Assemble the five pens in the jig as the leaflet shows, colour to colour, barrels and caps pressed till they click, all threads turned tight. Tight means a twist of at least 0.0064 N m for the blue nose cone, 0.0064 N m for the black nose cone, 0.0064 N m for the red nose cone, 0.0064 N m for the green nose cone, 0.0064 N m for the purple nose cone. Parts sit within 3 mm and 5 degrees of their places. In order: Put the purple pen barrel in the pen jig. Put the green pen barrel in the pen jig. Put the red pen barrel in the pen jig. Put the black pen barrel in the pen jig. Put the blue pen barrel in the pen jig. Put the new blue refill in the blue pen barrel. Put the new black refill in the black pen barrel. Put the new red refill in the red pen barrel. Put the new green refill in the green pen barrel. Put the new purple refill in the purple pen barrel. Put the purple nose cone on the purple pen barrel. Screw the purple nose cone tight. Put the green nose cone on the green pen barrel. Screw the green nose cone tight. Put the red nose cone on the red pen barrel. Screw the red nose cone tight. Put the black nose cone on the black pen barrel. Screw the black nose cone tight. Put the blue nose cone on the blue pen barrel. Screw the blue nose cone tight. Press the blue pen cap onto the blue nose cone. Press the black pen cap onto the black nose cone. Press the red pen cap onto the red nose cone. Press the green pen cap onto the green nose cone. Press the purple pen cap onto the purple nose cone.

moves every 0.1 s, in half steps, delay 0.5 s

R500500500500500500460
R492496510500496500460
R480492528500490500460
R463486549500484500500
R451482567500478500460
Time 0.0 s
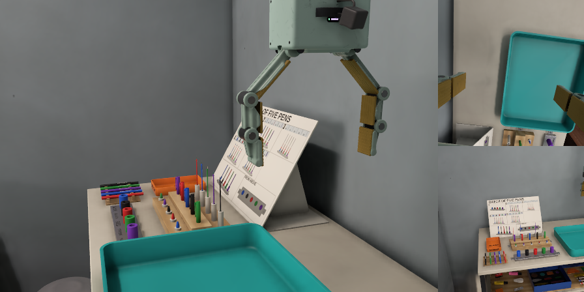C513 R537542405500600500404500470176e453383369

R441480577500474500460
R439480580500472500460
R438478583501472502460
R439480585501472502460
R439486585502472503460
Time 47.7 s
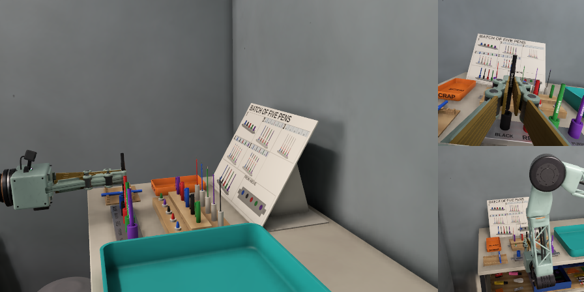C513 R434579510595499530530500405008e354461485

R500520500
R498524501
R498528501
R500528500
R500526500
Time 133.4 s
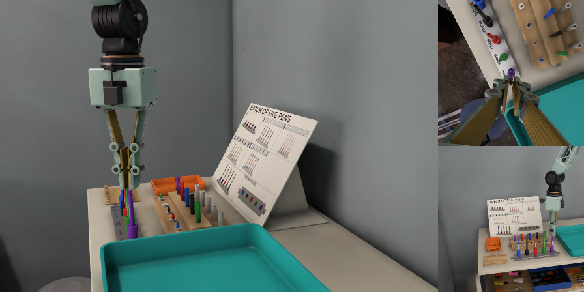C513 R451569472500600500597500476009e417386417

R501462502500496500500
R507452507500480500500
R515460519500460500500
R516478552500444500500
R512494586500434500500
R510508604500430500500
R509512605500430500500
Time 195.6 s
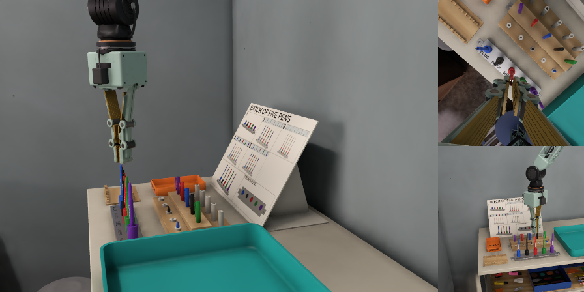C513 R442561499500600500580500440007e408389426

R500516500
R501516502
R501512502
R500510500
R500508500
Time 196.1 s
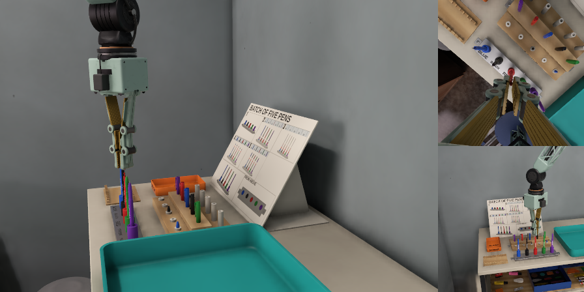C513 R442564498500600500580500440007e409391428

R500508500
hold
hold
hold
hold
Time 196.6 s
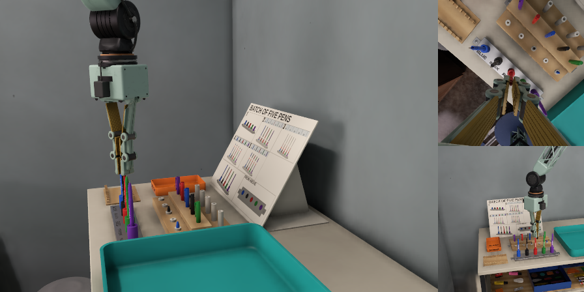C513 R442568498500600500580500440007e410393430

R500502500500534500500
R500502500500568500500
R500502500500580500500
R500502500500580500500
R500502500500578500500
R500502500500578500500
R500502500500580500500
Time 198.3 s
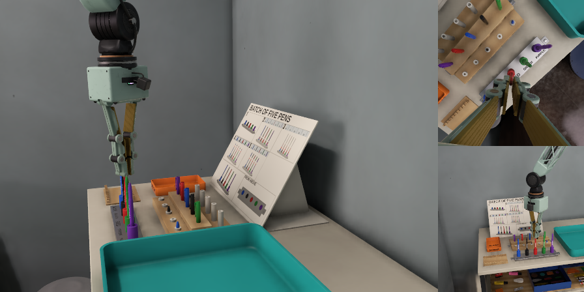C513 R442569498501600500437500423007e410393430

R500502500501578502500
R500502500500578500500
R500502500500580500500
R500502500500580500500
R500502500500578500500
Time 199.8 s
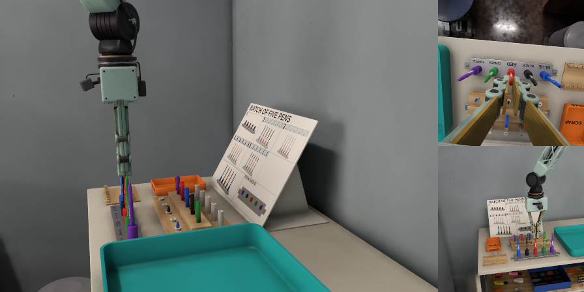C513 R442569498500600500482500598007e410393430

R500500500500578500500
R500500500500578500500
R500500500500578500500
R500500500500578500500
R500500500500578500500
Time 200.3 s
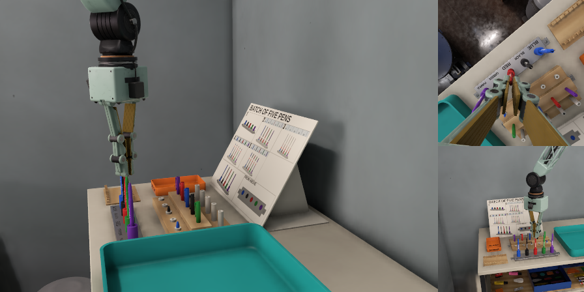C513 R442569498500600500548500588007e410393430

R500500500500572500500
R500500500500552500500
R500500500500532500500
R500500500500518500500
R500500500500508500508
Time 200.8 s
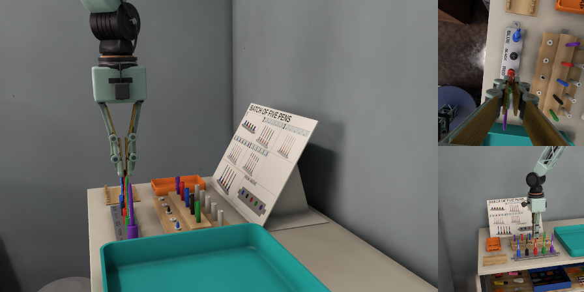C513 R442569498500600500595500531007e410393430

hold
R500500500500500500500
hold
R500500500500490500500
R500500500500460500500
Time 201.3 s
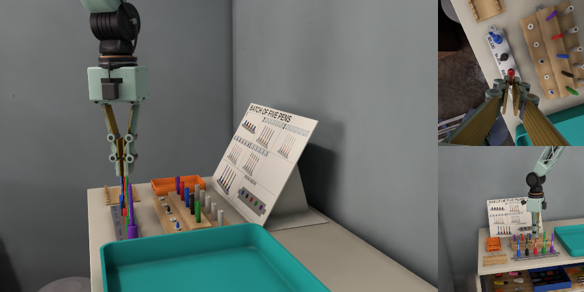C513 R442569498500600500598500480007e410393430

R500500500500434500500
R500500500500424500500
R500500500500420500500
R500500500500420500500
R500500500500422500500
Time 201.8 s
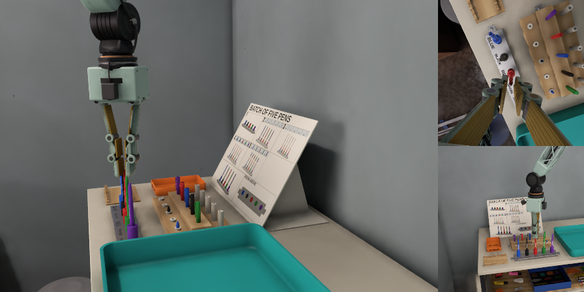C513 R442569498500600500598500482015e410393430

R500500500500420500500
R500500500500418500500
R500500500500420500500
R500500500500420500500
R500500500500420500500
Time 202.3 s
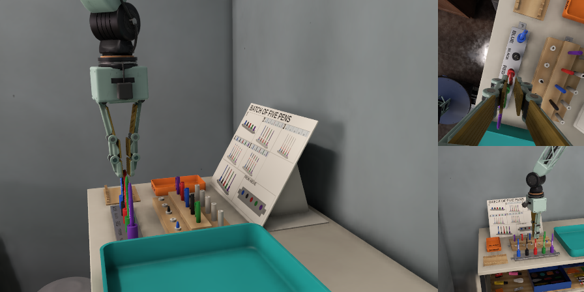C513 R442569498500600500590500543015e410393430

R500500500500418500500
R500500500500418500500
R500500500500420500500
R500500500500420500500
R500500500500420500500
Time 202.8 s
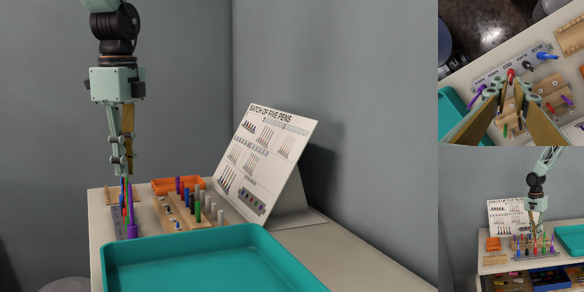C513 R442569498500600500534500594015e410393430

R500500500500420500500
R500500500500420500500
R500500500500420500500
R500500500500422500500
R500500500500422500500
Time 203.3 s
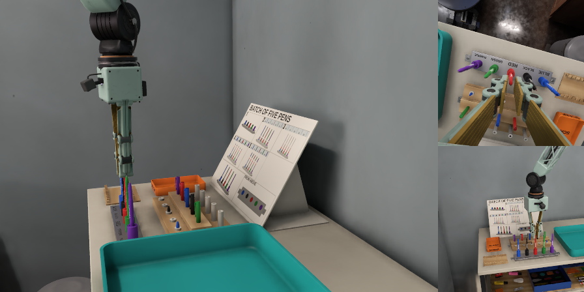C513 R442569498500600500451500587015e410393430

R500500500500422500500
R500500500500422500500
R500500500500422500500
R500500500500422500500
R500500500500422500500
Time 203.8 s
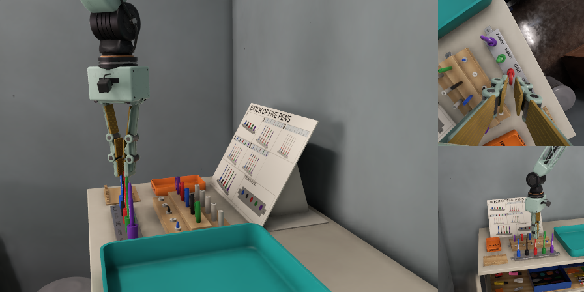C513 R442569498500600500404500528015e410393430

R500500500500422500500
R500500500500422500500
R500500500502422499500
R500500500502422499500
R500498500500422500500
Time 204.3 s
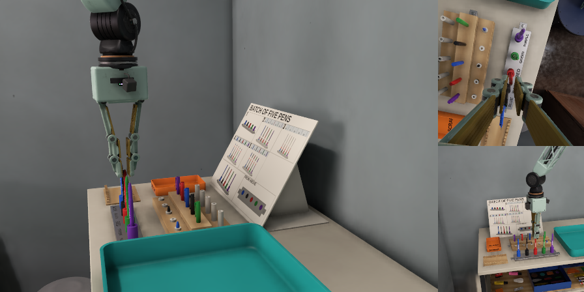C513 R442569498500600500411500455015e410393430

R500500500500422500500
R502500499500426500500
R500500500500442500500
R500500500500462500500
R500500500500478500500
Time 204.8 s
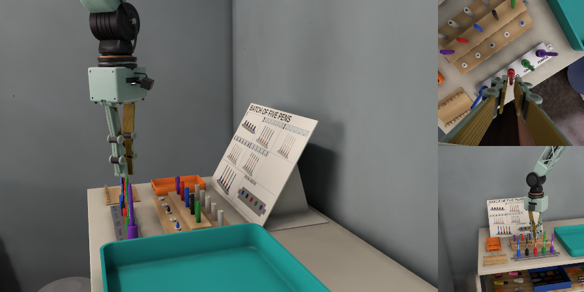C513 R442569498500600500459500409015e410393430

R500500500500490500500
hold
R500500500
R500500500500500500492
hold
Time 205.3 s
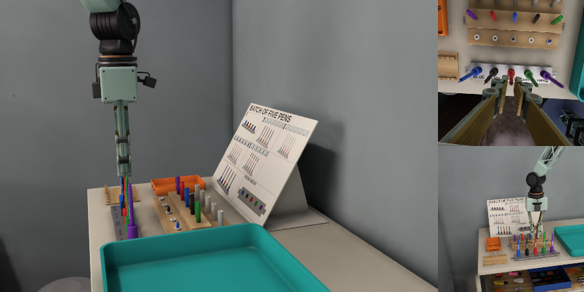C513 R442569498500600500526500403015e410393430

hold
hold
hold
hold
hold
hold
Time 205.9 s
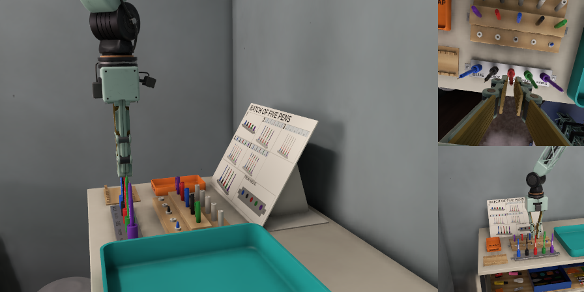C513 R442569498500600500530500405011e410393430

R500500500500532500500
R500500500500566500500
R500500500500578500500
R500500500500580500500
R500500500500578500500
R500500500500578500500
R500500500500578500500
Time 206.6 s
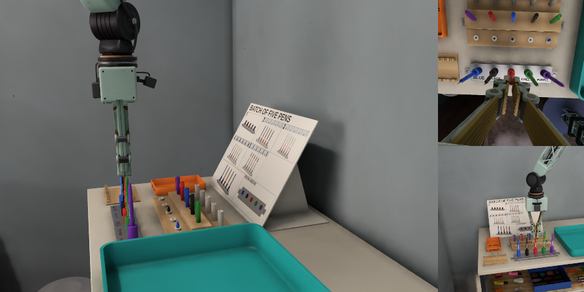C513 R442569498500600500514500401007e410393430

R500500500500578500500
R500500500500578500500
R500500500500578500500
R500500500500578500500
R500500500500578500500
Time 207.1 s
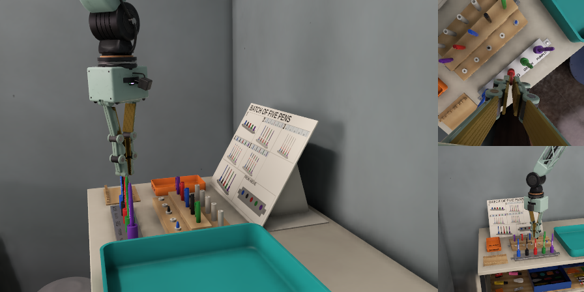C513 R442569498500600500442501419007e410393430

R500500500501578502500
R500500500501578502500
R500500500500578500500
R500500500498578501500
R500500500500576500500
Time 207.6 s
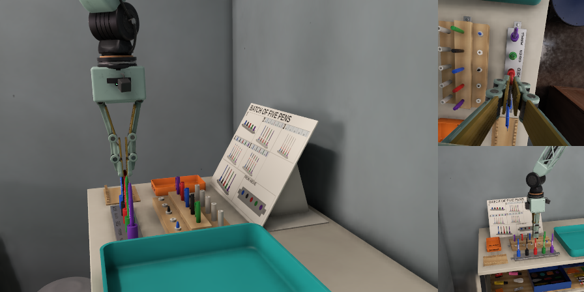C513 R442569498501600500404501474007e410393430

R500500500500578500500
R500500500500580500500
R500500500500580500500
R500500500500580500500
R500500500500580500500
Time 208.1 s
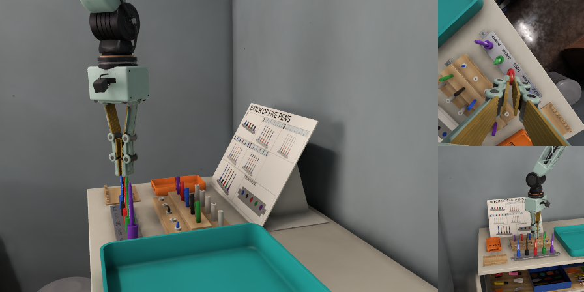C513 R442569498500600500415500553007e410393430

R500500500500580500500
R500500500500582500500
R500500500500582500500
R500500500500580500500
R500500500500580500500
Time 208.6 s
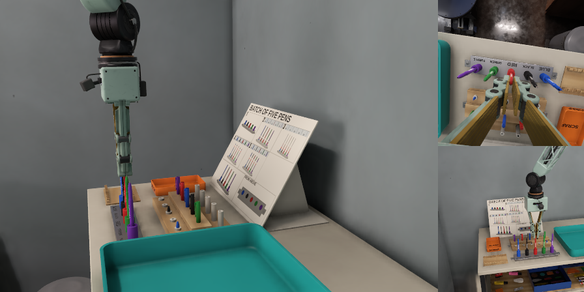C513 R442569498500600500477500597007e410393430

R500500500500582500500
R500500500500582500500
R500500500500580500500
R500500500502580499500
R500500500502580499500
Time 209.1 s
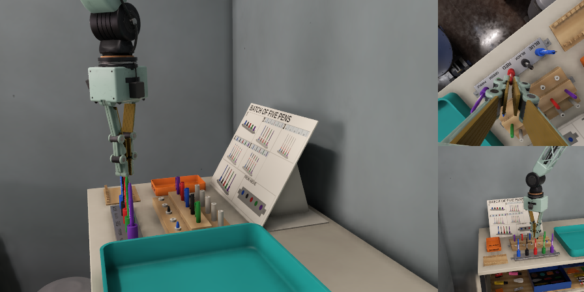C513 R442569498500600500552500586007e410394430

R500500500500578500500
R500500500500562500500
R500500500500542500500
R500498500500524500500
R500498500500512500508
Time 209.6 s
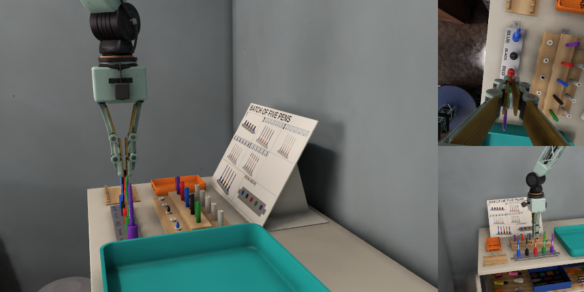C513 R442569498500600500597500524007e410393430

R500500500500506500500
hold
hold
R500498500500498500500
R500500500500474500500
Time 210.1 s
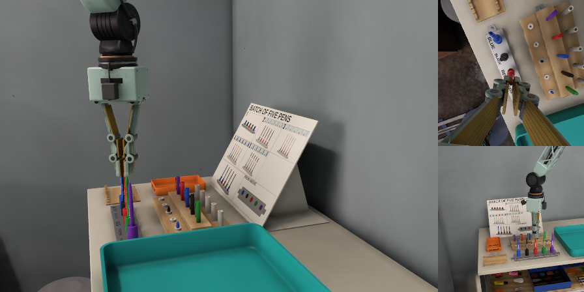C513 R442569498500600500598500480007e410393430

R500500500500444500500
R500500500500426500500
R500500500500422500500
R500500500500422500500
R500500500500420500500
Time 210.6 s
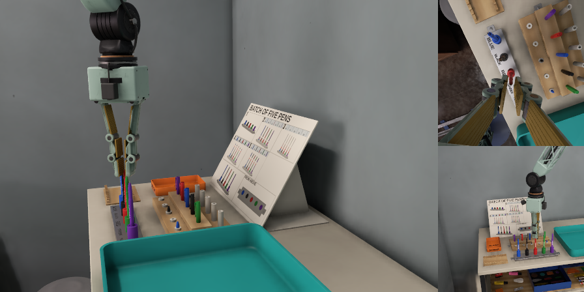C513 R442569498500600500598500481015e410393430

R500500500500420500500
R500500500500420500500
R500500500500418500500
R500500500500418500500
R500500500500420500500
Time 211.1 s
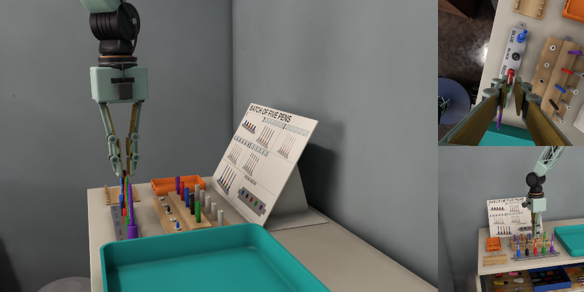C513 R442569498500600500587500550015e410393430

R500500500498420501500
R500500500500420500500
R500500500500420500500
R500500500500418500500
R500500500500418500500
